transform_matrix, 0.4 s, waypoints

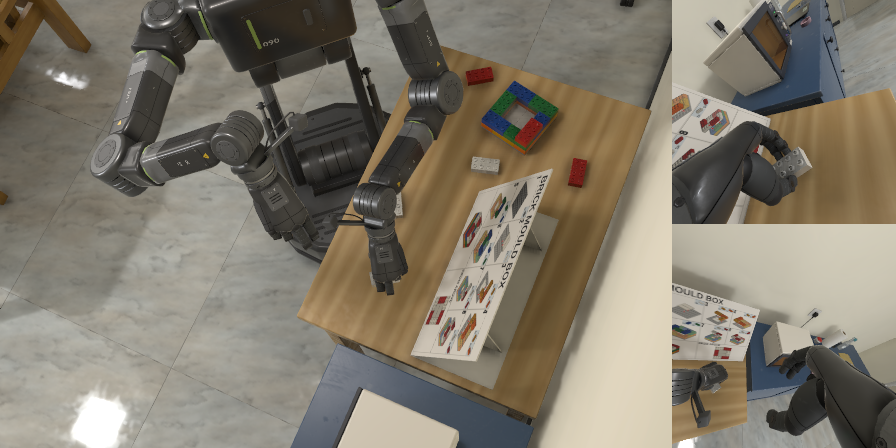R 511 -83 446, 0 0 -100, 97 26 0, 54, tips 15 12 124, 23 81 125, 6 81 125, -10 40 66, -22 39 59. L 539 32 56, 0 0 -100, -99 14 0, 25, tips 15 -26 124, 23 -67 125, 6 -66 125, -10 -41 58, -21 -40 52. Base. Camera 1061 42 1801, -36 -4 -93, 27 95 -15
right matrix: -0.258 0.966 -0.001 0.511 0.966 0.258 -0.002 -0.083 -0.001 -0.001 -1.000 0.446; gripper: 0.054; thumb: 0.015 0.012 0.124; index: 0.023 0.081 0.125; middle: 0.006 0.081 0.125; ring: -0.010 0.040 0.066; little: -0.022 0.039 0.059
left matrix: -0.139 -0.990 0.001 0.539 -0.990 0.139 -0.002 0.032 0.001 -0.002 -1.000 0.056; gripper: 0.025; thumb: 0.015 -0.026 0.124; index: 0.023 -0.067 0.125; middle: 0.006 -0.066 0.125; ring: -0.010 -0.041 0.058; little: -0.021 -0.040 0.052
base: 0.000 0.000 0.000

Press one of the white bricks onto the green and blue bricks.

right matrix: -0.258 0.966 -0.001 0.511 0.966 0.258 -0.002 -0.081 -0.002 -0.001 -1.000 0.447; index: 0.024 0.082 0.125; little: -0.022 0.040 0.059
left matrix: -0.397 -0.918 -0.003 0.483 -0.918 0.397 -0.001 0.059 0.002 0.003 -1.000 0.126; gripper: 0.010; thumb: 0.018 -0.060 0.110; index: 0.021 -0.050 0.120; middle: 0.005 -0.049 0.118; ring: -0.010 -0.041 0.057; little: -0.021 -0.041 0.052
